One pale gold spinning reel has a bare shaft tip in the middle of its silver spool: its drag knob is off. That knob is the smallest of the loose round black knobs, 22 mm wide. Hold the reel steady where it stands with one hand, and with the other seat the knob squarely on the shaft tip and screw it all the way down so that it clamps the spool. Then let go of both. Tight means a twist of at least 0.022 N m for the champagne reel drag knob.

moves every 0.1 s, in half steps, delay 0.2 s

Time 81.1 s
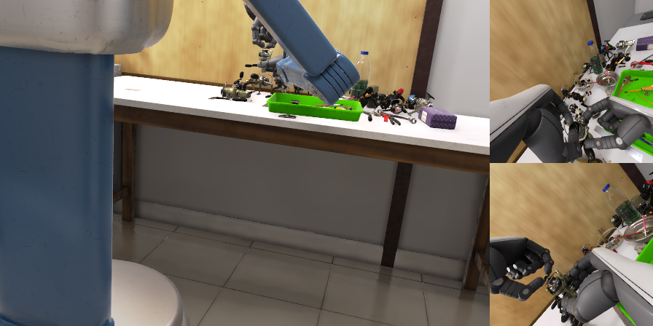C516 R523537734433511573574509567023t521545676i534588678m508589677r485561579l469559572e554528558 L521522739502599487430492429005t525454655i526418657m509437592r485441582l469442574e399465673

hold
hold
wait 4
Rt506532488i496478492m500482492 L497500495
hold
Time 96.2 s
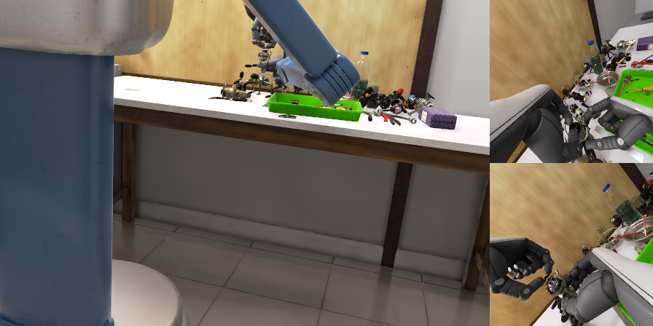C516 R523537734433511573574509567023t521543676i533587678m509588677r485561579l469559572e555528559 L521522739502599487430492429005t525454655i525418657m510437592r486440582l469442575e399459674

Lm499500502r500501502
Lm499500503r500501502l501501502
Lm500500503r500501502l501501502
hold
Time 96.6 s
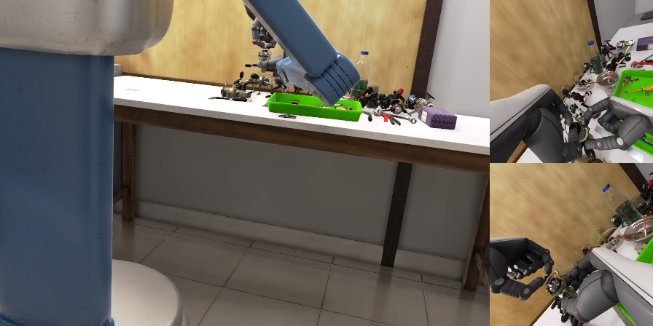C516 R523537734433511573574509567023t520543676i533587678m509588677r485561579l469559572e555528558 L521522739502599487430492429005t525454655i525418657m509437594r486441584l469442576e399459674

hold
L495498497
hold
L496496499
L498496498
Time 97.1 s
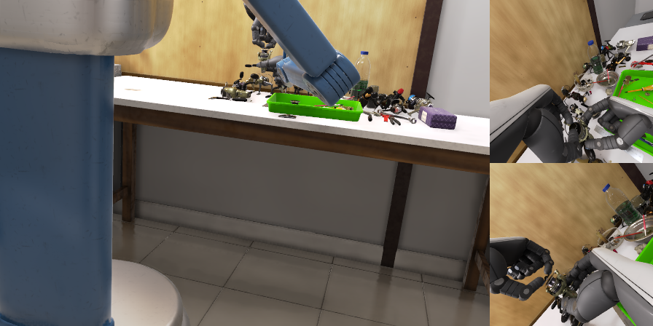C516 R523537734433511573574509567023t520543676i533587678m509588677r485561579l469559572e555528558 L521522739502599487430492429005t525454655i525418657m509438596r486441585l470443577e398459674

hold
L499498496
hold
L497496495
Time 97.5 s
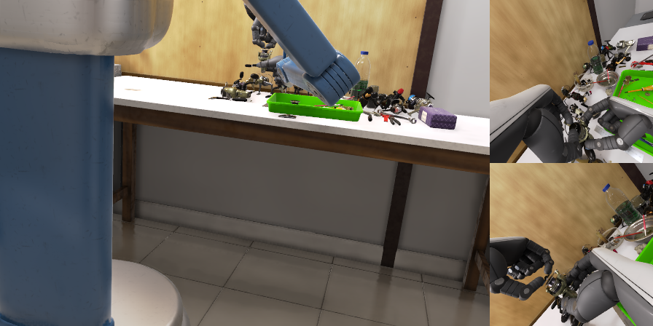C516 R523537734433511573574509567023t520543676i533587678m509588677r485561579l469559572e555528559 L521522739502599486430492429005t525454655i525418657m509438596r486441585l470443577e399459674

hold
L495496497
hold
L495498497
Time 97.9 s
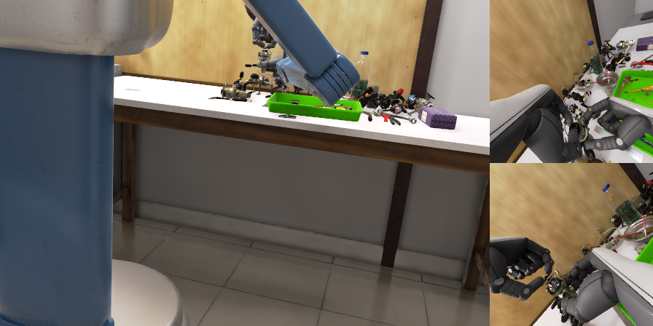C516 R523537734433511573574509567023t520543676i533587678m509588677r485561579l469559572e555528558 L521522739502599487430492429005t525454655i525418657m509438596r486441585l470443577e399459674

L495498497
L494496499
hold
L496498499
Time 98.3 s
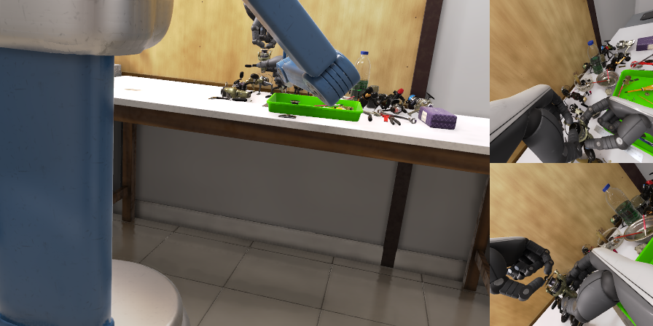C516 R523537734433511573574509567023t520543676i533587678m509588677r485561579l469559572e555528558 L521522739502599487430492429005t525454655i525418657m509438596r486441585l470443577e398459674

L498498500
hold
L498496498
L498496498
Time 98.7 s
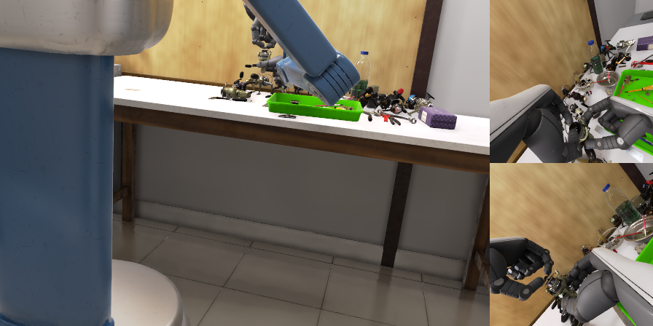C516 R523537734433511573574509567023t521543676i533587678m509588677r485561579l469559572e555528559 L521522739502599486430492429005t525454655i525418657m509438596r486441585l470443577e398459674

hold
L499496496
hold
hold
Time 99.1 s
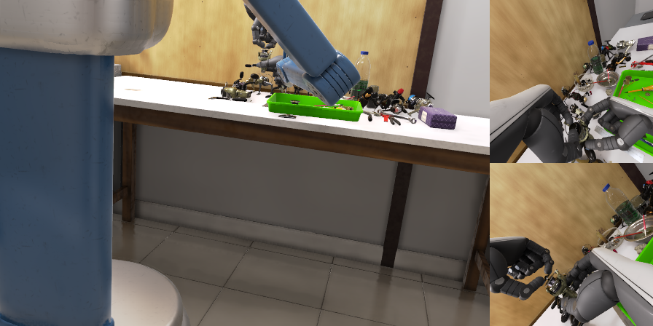C516 R523537734433511573574509567023t521543676i533587678m509588677r485561579l469559572e555528559 L521522739502599486430492429005t525454655i525418657m509438596r486441585l470443577e399459674

L495498495
hold
hold
Rt507534488m499484493 L495496495
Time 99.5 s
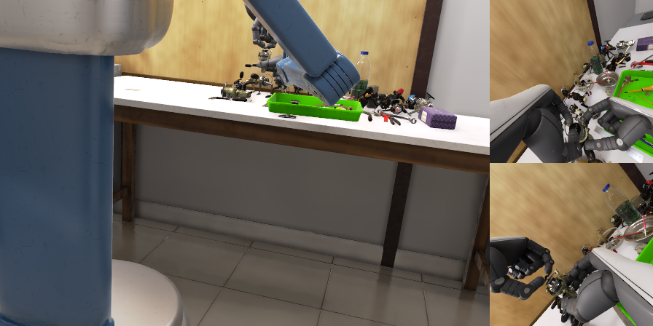C516 R523537734433511573574509567023t520543676i533587678m509588677r485561579l469559572e555528559 L521522739502599487430492429005t525454655i525418657m509438596r486441585l470443577e399459674

hold
L495496497
hold
L494496499
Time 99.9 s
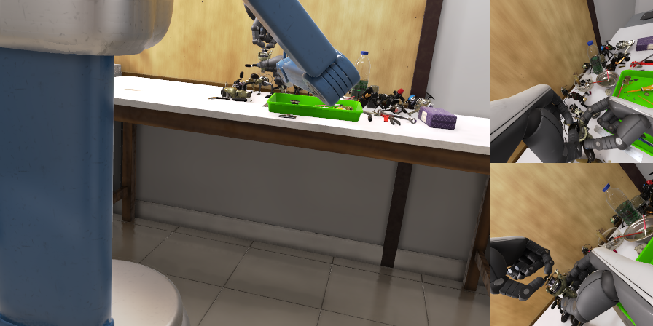C516 R523537734433511573574509567023t521543676i533587678m508588677r485561579l469559572e555528558 L521522738502599487430492429005t525454655i525418657m509438596r486441585l470443577e398459674

L494498499
hold
L496496499
L496496501
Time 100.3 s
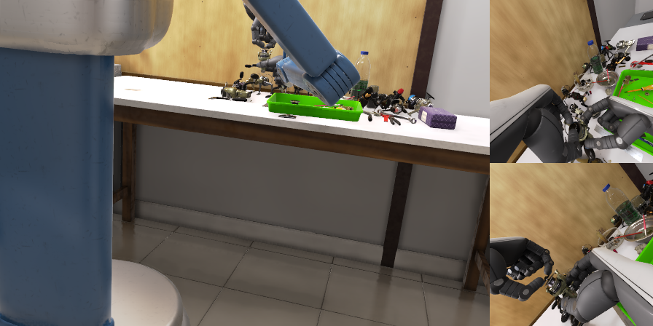C516 R523537734433511573574509567023t521543676i533587678m508588677r485561579l469559572e555528559 L521522739502599487430492429005t525454655i525417657m509438596r486441585l470443577e398459674

hold
hold
L498496498
L499496496
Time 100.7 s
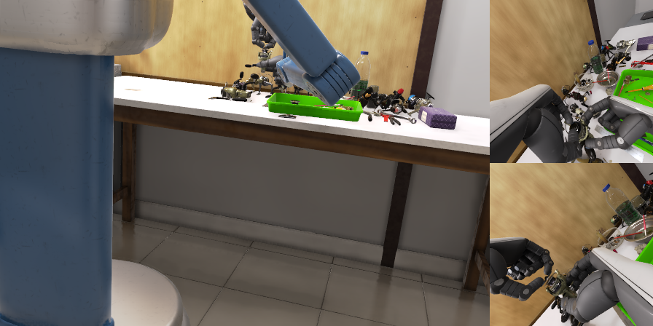C516 R523537734433511573574509567023t521543676i533587678m508588677r485561579l469559572e555528559 L520522739502599486430492429004t525453655i525418657m509438596r486441585l470443577e398459674

hold
L497498495
hold
hold
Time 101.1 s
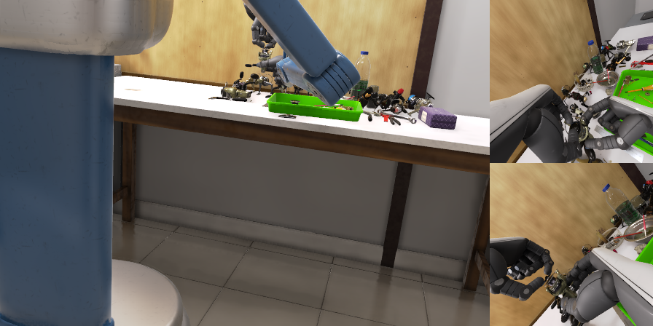C516 R523537734433511573574509567023t521543676i533587678m508588677r485561579l469559572e555528558 L521522739502599487430492429004t525453655i525418657m509438596r486441585l470443577e398459674

L498498498
hold
hold
Rt505534488m500485493
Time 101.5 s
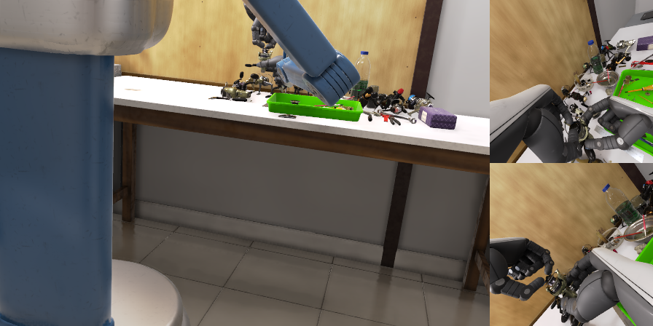C516 R523537734433511573574509567023t521543676i533587678m508587677r485561579l469559572e555528558 L521522739502599486430492429004t525453655i525418657m509438596r486441585l470443577e399460674

hold
hold
hold
L497498495
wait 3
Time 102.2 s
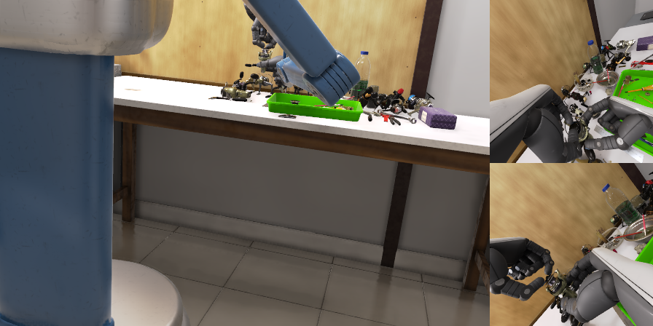C516 R523537734433511573574509567023t521543676i533587678m509588677r485561579l469559572e555528558 L521522739502599487430492429004t525453655i525418657m509438596r486441585l470443577e399460674

hold
Li501503498
Lt500497499i501504498
Li501503498
hold
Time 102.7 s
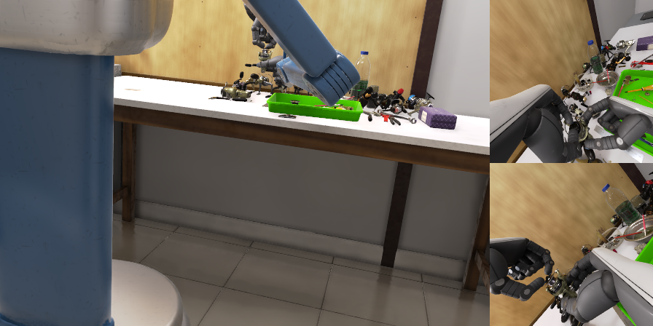C516 R523537734433510573574509567023t521543676i533587678m509588677r485561579l469559572e555528558 L521522739502599486430492429005t525453655i526418657m509438596r486441585l470443577e398460674

hold
Lt500499499i500501499m500500502r500500502l500500501
Lt500504500i500496500m500500503r500500503l500500503
Lt500505500i500495500m500500504r500501504l500501503
Lt501504500m500500504r500501504l501501503
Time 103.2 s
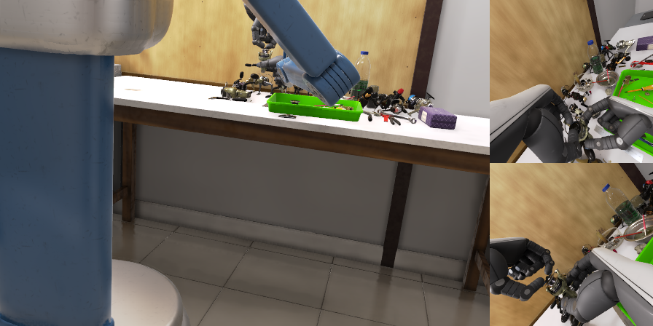C516 R523537734433510573574509567023t521543676i533587678m509588677r485561579l469559572e555528558 L521522739502599486430492429005t524453655i526418657m509438597r486441586l469443578e399460674

Li499499500m500500504l501500503
L497496497t502501500r500500502
Lt501499500m500499502r500500502l500500502
Lt500496500i500503500m500499502r500500502
